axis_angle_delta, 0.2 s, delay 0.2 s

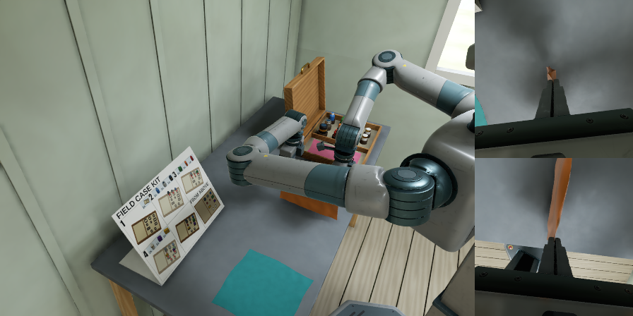R 406 4 138, 1 -1 -100, 39 -92 1, 2. L 584 79 138, 0 -1 -100, 39 -92 1, 2. Base. Camera -162 882 1045, 64 -47 -61, -59 -81 0

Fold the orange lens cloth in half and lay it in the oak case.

right position: 0.2 -0.4 -0.1; rotation: 0.91 0.40 -0.05 0.4; gripper: 0.3
left position: 0.2 -0.4 -0.1; rotation: 0.93 0.35 -0.06 0.4; gripper: 0.3
base: 3.7 -8.5 0.0
